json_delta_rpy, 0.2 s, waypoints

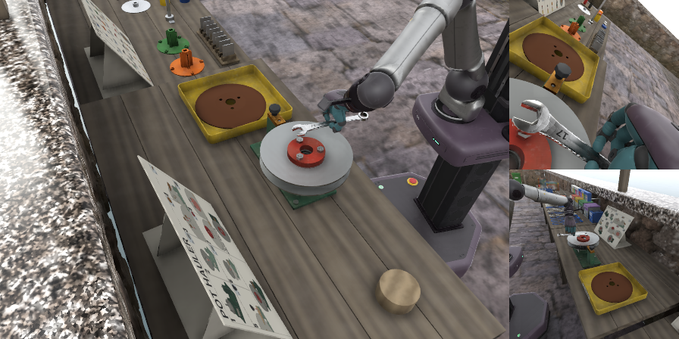R 530 101 952, 0 -8 -100, 10 -99 8, 5, tips 18 33 106, 18 60 108, 6 45 64, -10 42 58, -22 41 52. Base. Camera 916 874 1674, -16 -66 -73, -98 22 1

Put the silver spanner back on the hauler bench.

{"arm": {"position": {"x": 37.6, "y": -11.0, "z": 1.7}, "rotation": {"roll": -0.7, "pitch": -0.1, "yaw": 13.0}, "grip": 0.00, "thumb": {"thumb_x": 0.0, "thumb_y": 4.0, "thumb_z": -2.0}, "index": {"index_x": 1.0, "index_y": -5.4, "index_z": -3.1}, "middle": {"middle_x": 0.0, "middle_y": 0.0, "middle_z": -0.2}, "ring": {"ring_x": 0.0, "ring_y": 0.5, "ring_z": -0.5}, "little": {"little_x": 0.3, "little_y": -0.1, "little_z": -0.2}}, "base": {"forward": 0.0, "left": 0.1, "turn_left": 0.0}}
